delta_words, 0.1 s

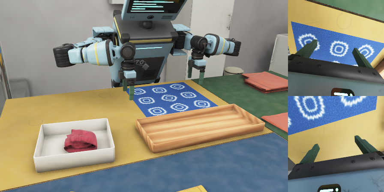R -67 467 1118, 0 100 -1, 32 -1 -95, 110. L 303 465 1338, 0 100 0, 35 0 -94, 110. Base. Camera 546, 1 40 92, 100 -2 0

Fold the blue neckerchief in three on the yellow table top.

R right 31 down 10 away 57 tipaway 1 ccw 1 L left 20 down 12 away 3 tipaway 0 B500500500
